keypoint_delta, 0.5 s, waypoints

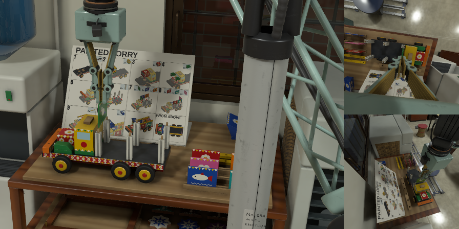R -174 517 1316, 0 100 0, -99 0 15, 3. Camera 756, 2 40 92, 100 -4 0

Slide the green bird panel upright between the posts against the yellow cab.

R501520499496501501505501499
